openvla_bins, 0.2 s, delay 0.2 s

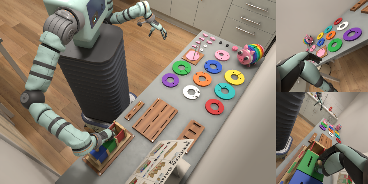R -143 216 943, -2 49 87, 78 -53 32, 10, tips 13 26 104, 18 49 106, 4 49 104. L 122 -355 1318, 3 57 82, -96 -21 18, 81, tips 13 10 103, 18 -89 104, 3 -90 105. Base. Camera 1023, -3 -57 -82

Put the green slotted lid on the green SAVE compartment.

128 128 128 128 128 128 53 128 126 128 128 130 128 128 130 128 128 128 128 128 128 128 255 128 128 128 128 128 128 128 128 128 128 128 128
